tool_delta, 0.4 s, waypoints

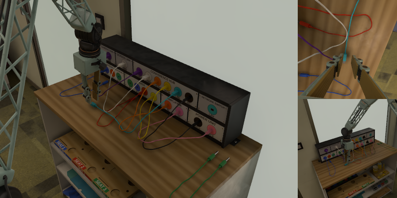R -273 754 1146, -9 99 8, -67 0 -74, 30. Base. Camera 817, 0 56 83, 100 0 0

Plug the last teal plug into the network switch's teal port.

R497489539500500500500 B500500500
